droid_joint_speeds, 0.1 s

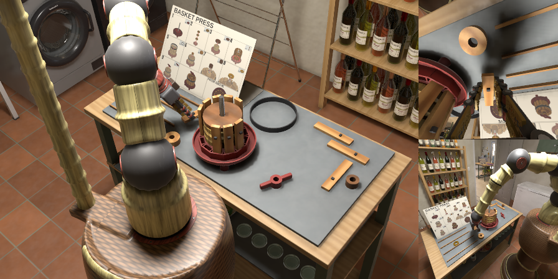R joints -39 33 45 76 -58 32 118, 582 281 81, 37 -27 -89, 46 88 -8, 29. Torso joints 408. Base. Camera -533 -540 1315, 59 39 -71, 49 -87 -7

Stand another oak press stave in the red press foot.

[-0.13, 0.09, -0.48, 0.27, 0.59, 0.56, -1.72, 0.85, 0.000, 0.000, 0.000, 0.00]
